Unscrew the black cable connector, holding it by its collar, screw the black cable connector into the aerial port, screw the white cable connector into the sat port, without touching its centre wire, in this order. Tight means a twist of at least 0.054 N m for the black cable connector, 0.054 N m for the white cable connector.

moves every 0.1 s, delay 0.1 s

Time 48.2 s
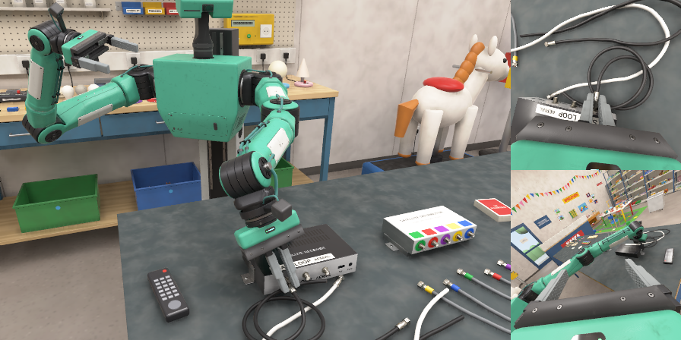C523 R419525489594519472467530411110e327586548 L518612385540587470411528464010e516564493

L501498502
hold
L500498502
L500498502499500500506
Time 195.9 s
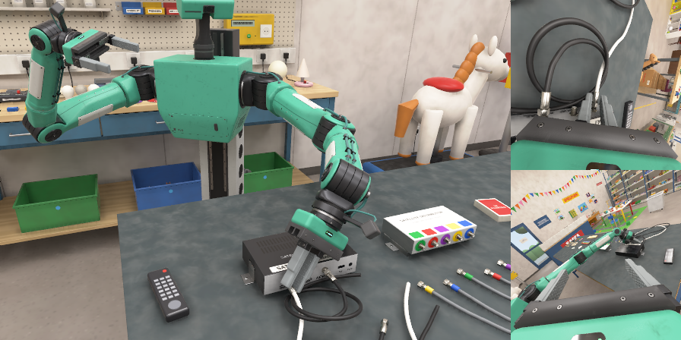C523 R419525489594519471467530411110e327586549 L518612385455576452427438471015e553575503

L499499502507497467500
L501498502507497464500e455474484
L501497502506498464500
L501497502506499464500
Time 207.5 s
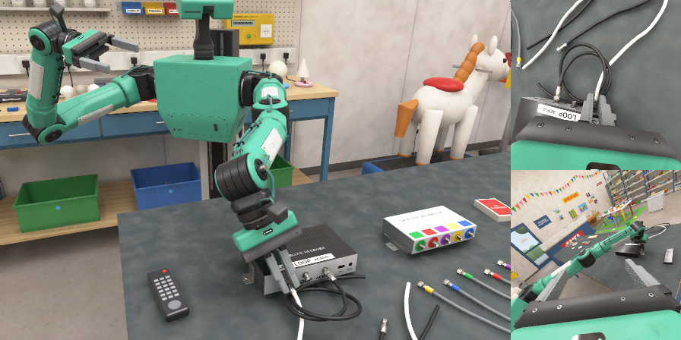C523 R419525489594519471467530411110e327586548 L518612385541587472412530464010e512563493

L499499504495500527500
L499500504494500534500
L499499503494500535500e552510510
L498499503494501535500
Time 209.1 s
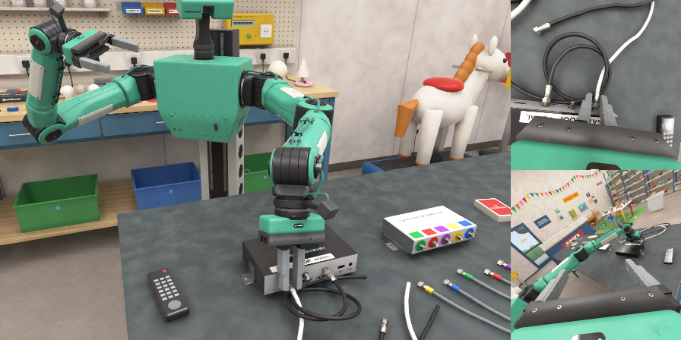C523 R419525489594519471467530411110e327586548 L518612385511593465407497463015e533564495

L500498502506500468492
R500499502 L500496503504500479500
hold
hold
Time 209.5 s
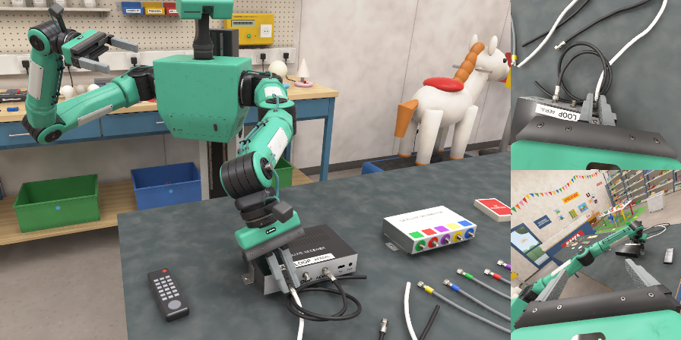C523 R419525489594519472467531411110e327586548 L518612385539588472411528464011e514563493

R501499502 L500498504499500503500
L500499503497500514500
L499500503495500526500
L499500503494500532500
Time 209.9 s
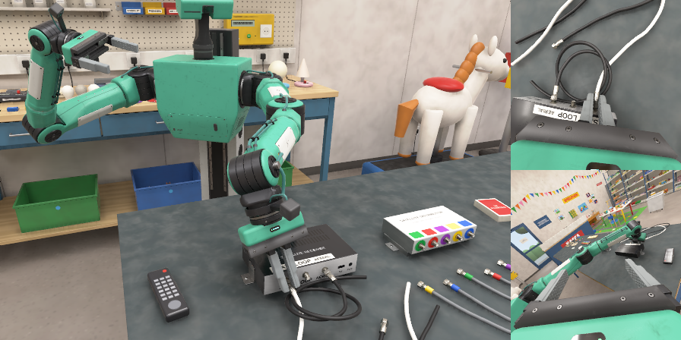C523 R419525489594519471467530411110e327586548 L518612385527591469408515464010e520563493

L499500503494500534500e549511509
L498500503495501534500
L498500502494502533500
L498500502494502533500
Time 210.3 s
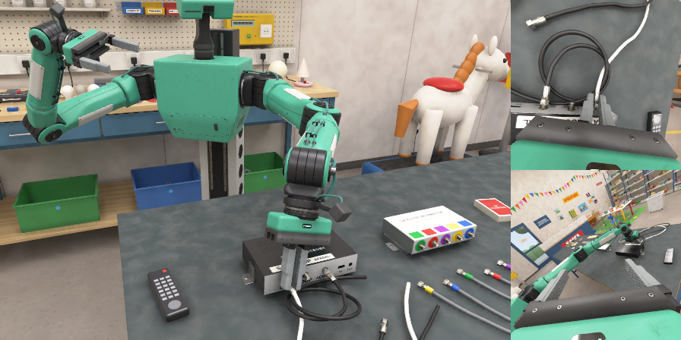C523 R420525489594519471467530411110e327586548 L518612385477588458414461466010e547569500

L498499502494502531505
L499499502496502519500
R498499502 L500500502499501504500
L499500502503499487500
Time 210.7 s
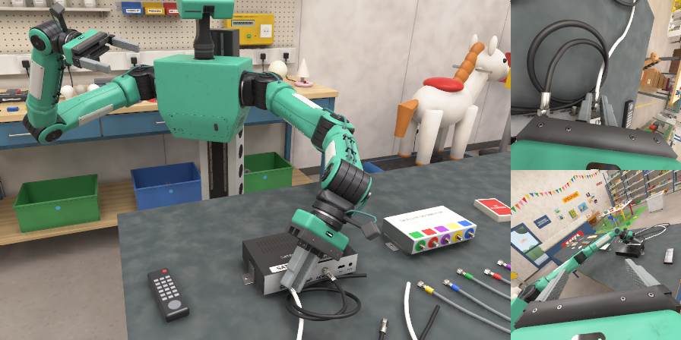C523 R419525489594519471467530411110e327586549 L518612385452575454428437472015e554576503

L499500502506498474500
L499498502506497468500
Re501500499 L500498503506497466500e459474485
L501498503506498466500
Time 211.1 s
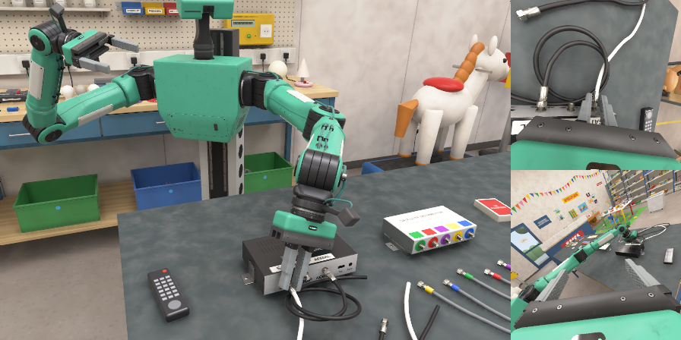C523 R419525489594519472467530411110e327586548 L517613385488591461411473465015e543567498

L501496502506499465500
L501497502507500465500
R500499501 L500497502506500467492
L499497503504500479500
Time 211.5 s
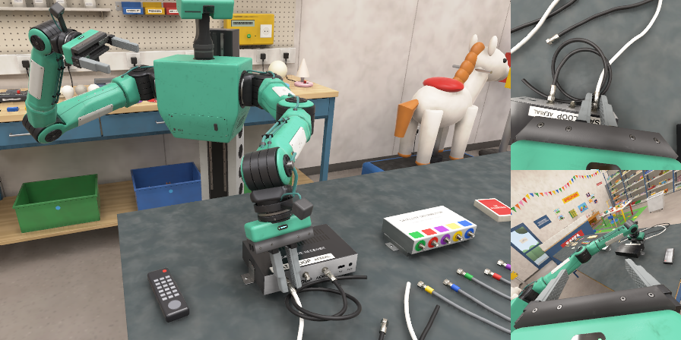C523 R419525489594519471467530411110e327586548 L518612385532590470409521464012e519563493

hold
hold
L500498504499500502500
L500500503497500513500
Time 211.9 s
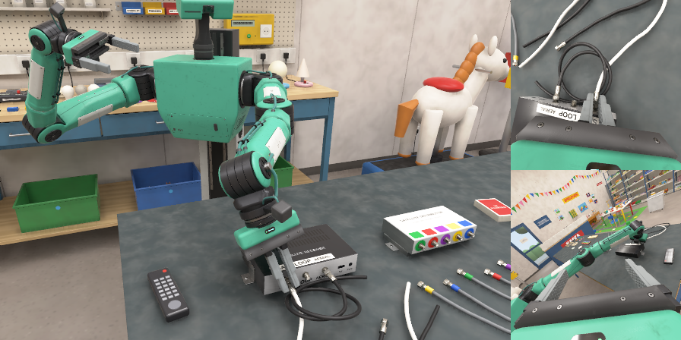C523 R419525489594519471467530411110e327586548 L518612385538588471411527464010e514563493

L499500503495500526500
L500501503494500533500
L499501503494500534500e552511511
L499501503494501534500
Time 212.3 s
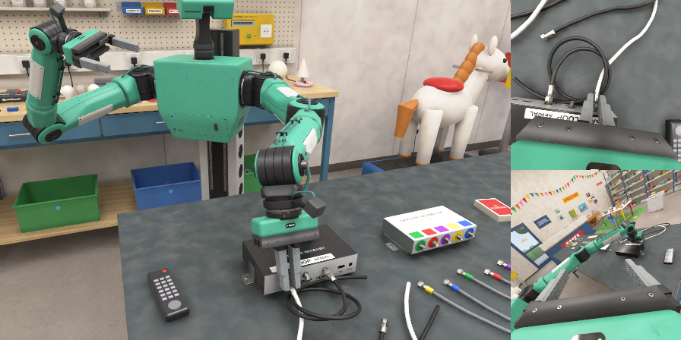C523 R420525489594519471467530411110e327586548 L518612385500593462408485464010e538565497

L498500502494502534500
R499499501 L498500502494503533500
L498500502494503531510
L499499502496502519505
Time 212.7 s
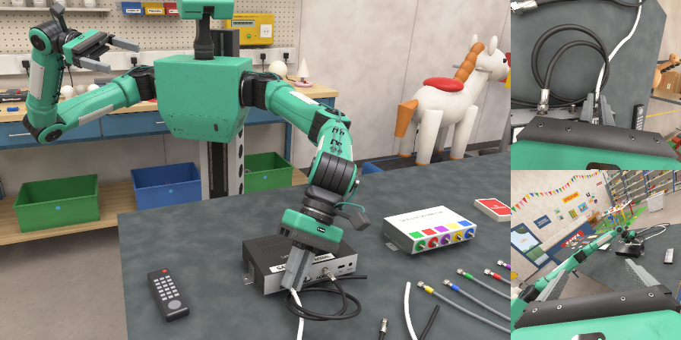C523 R420525489594519471467530411110e327586548 L518612385461580455422445470010e551572501

L499499502499500507500
hold
L499500502501500498500
R500499502 L499500502503499486500
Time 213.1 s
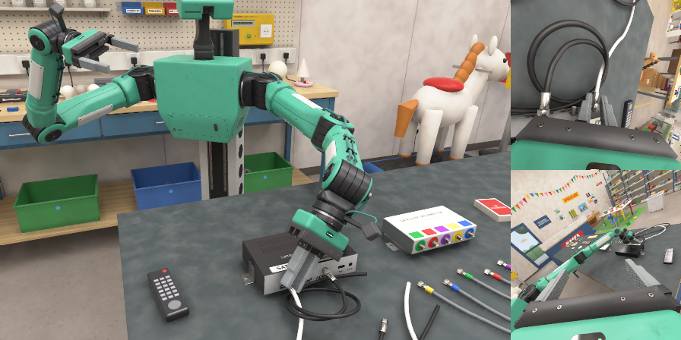C523 R419525489594519471467530411110e327586548 L517612385452575454428436471015e554576503

L500500503505498474500
L499498503506498467500
L500497502507498466500
Re502501499 L500497502506498466500e448477484
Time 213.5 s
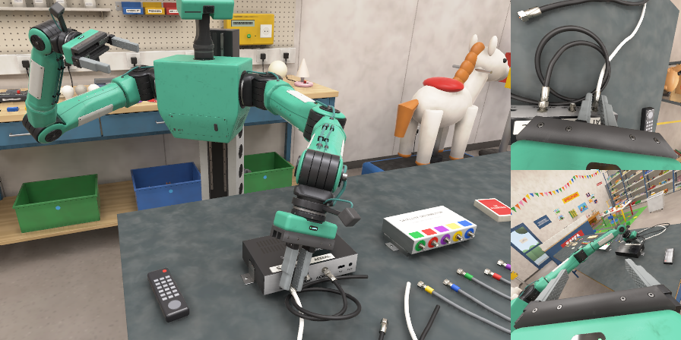C523 R419525489594519471467530411110e327586548 L518613385488591461410473465015e543568498

L500497502506498466500
L501497502506499466500
L500497503506500468492
L499497503504501479500
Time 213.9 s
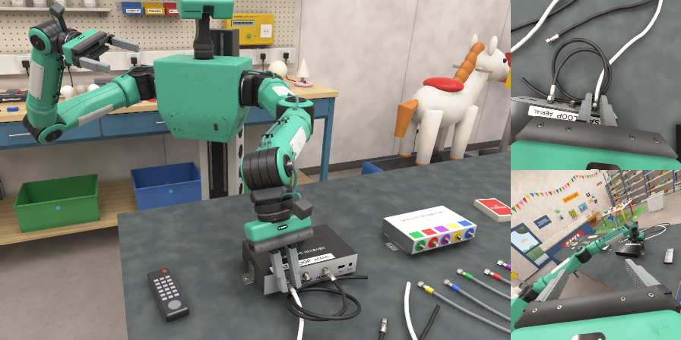C523 R419525489594519471467530411110e327586548 L518612385532590470409520464015e519562493

L499497504501501491500
hold
R501499502 L500499504499500502500
R500499502 L500500504498499514500
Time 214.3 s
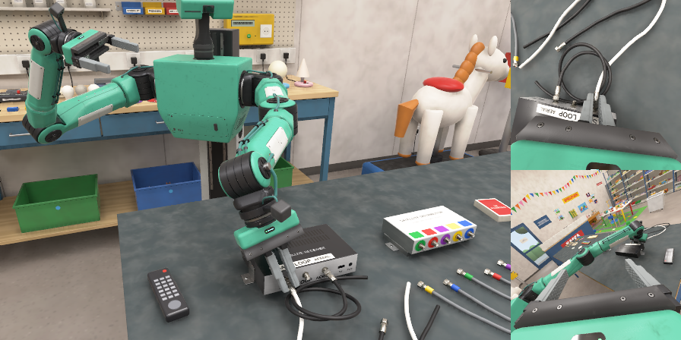C523 R419525489594519471467530411110e327586548 L518612385538588471410527464010e516563493

L499500503496499526500
L499501503494500533500
L499500503494501534500
L499501503494501534500e545515512
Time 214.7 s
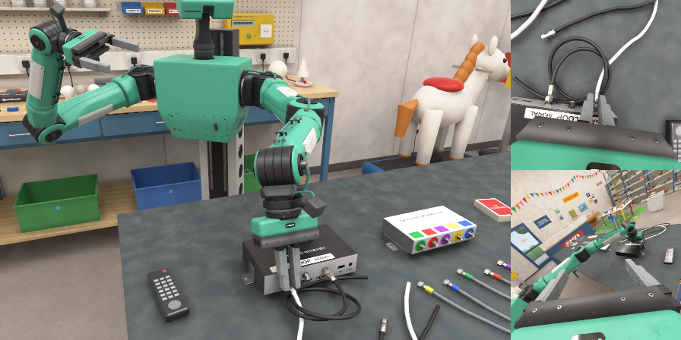C523 R420525489594519471467530411110e327586548 L518612385500593463408485464010e538565497

L498500503494502534500
L498500502494502534500
L498500502494503531505
L499499502496502519500
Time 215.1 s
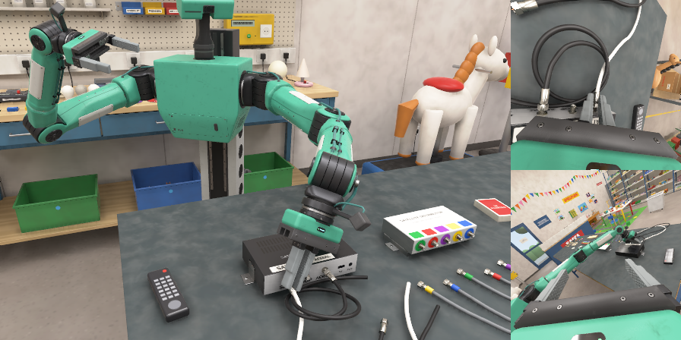C523 R420525489594519471467530411110e327586548 L518612385457577454425440470012e553575503

L499499502499501507500
hold
R498499502 L499500502500500498500
L499500502503499486500
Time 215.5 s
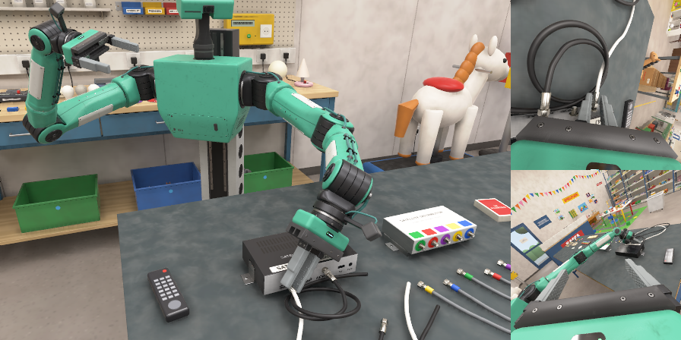C523 R419525489594519471467530411110e327586548 L518612385452575454428436472015e554576503

R499499502 L499500503506497474500
L499497503506497468500
L500497503506498466500
L501497502506498465500
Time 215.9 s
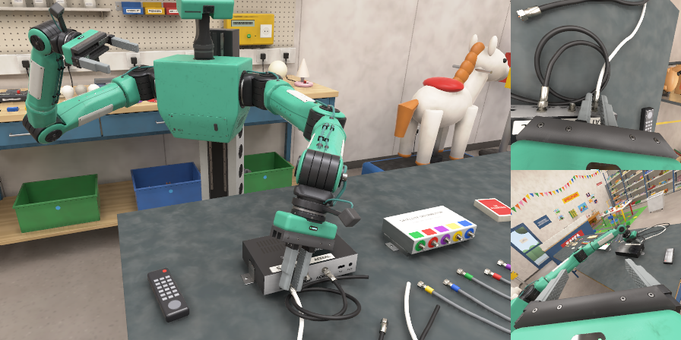C523 R419525489594519471467530411110e327586548 L518613385488591461410473465015e543567498

R500499501 L500497502506499465500
L500498502506500466500
L500497502506500468492
L500496503504500479500
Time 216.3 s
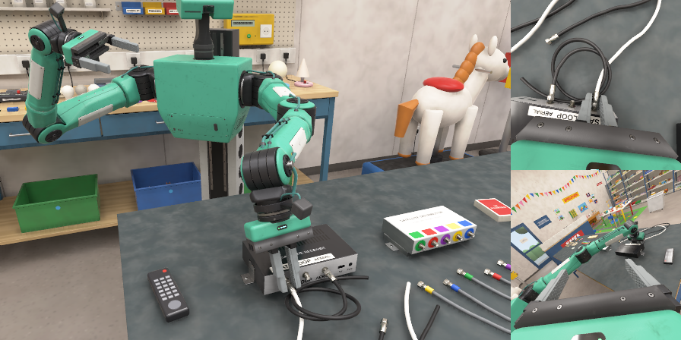C523 R419525489594519471467530411110e327586548 L518613385532590470409520464011e519563493

L499496503501500491500
hold
hold
L499497503
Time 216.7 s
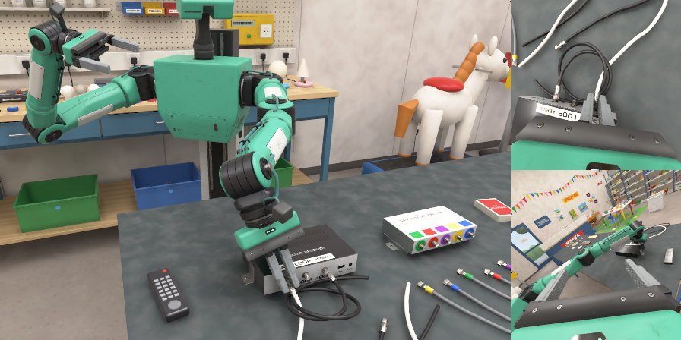C523 R420525489594519471467530411110e327586548 L518612385538588472411527464010e514563493

hold
hold
hold
L499498503497500513500
Re502501499 L499498503494500526500e556499504
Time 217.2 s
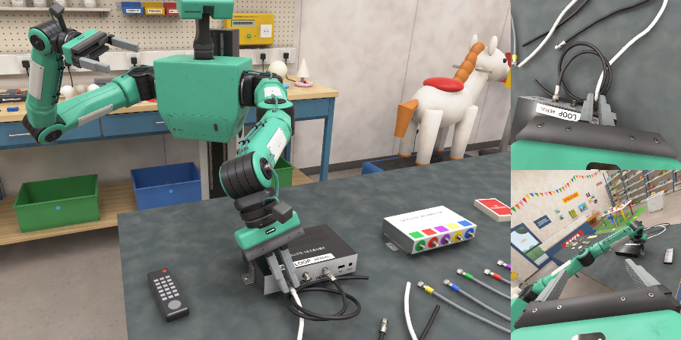C523 R419525489594519471467530411110e327586548 L518612385537589472410526464010e518563493

L499499503493500533500
L499499503494501534500
L498499502494501534500
L498499502494502534500
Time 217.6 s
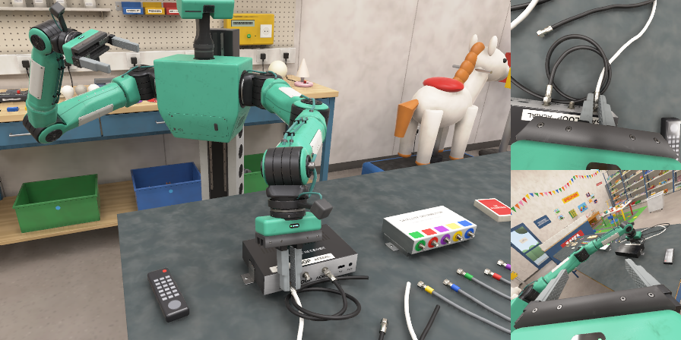C523 R419525489594519471467530411110e327586548 L518612385493592462409479464010e543567498

L498499502494503533500
L499499502494503531510e520523509
L499498502496501519505
L501499502499500505500
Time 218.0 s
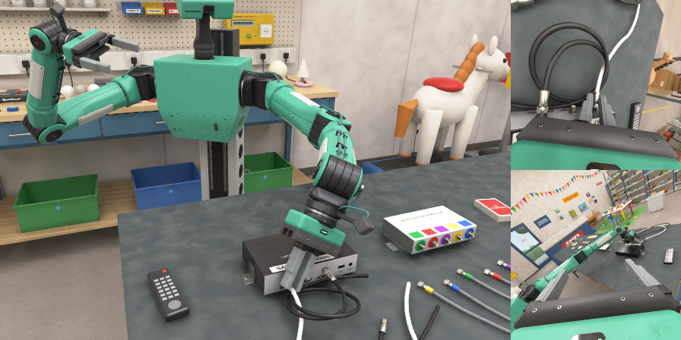C523 R420525489594519471467530411110e327586548 L517612385456578455425441471020e552575502

L499499502503499488500
L499499503505498474500
L499498503506497467500
L501498502506497466500
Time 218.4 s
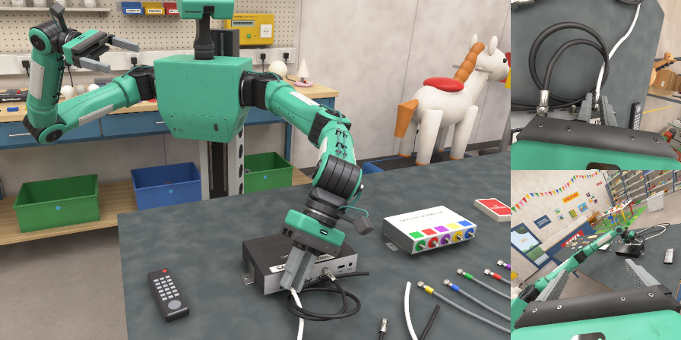C523 R419525489594519471467530411110e327586548 L517613385471586458416456468015e547569500

R499499502 L501497502506498466500
L500497502506499466500
L500497502506500466500
L499497503506500468492
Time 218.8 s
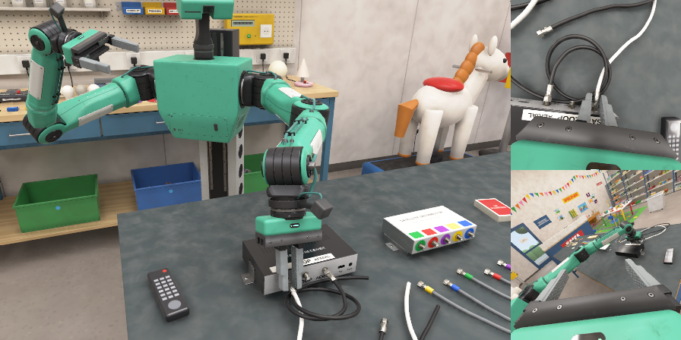C523 R419525489594519471467530411110e327586548 L518612385516593467407503464015e526563494

L499497504504500479500
L499497504501500491500
L500498504
R502499502 L500499504500500503500
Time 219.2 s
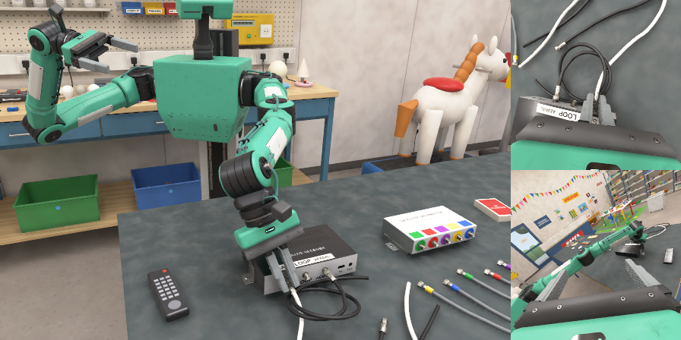C523 R419525489594519472467530411110e327586548 L518612385539588471411528464010e515563493

L500500504498500514500
R500499501 L499501503495500526500e551499504
L500501503494500533500
L499501503495500534500
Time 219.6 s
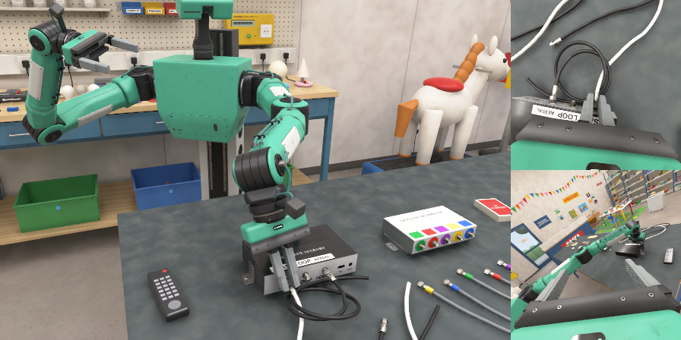C523 R419525489594519471467530411110e327586548 L518612385516593466407503463010e533563495

L498501503495501534500
R499500501 L498501503494502534500
L498501502494503533500
L498500502494503531505
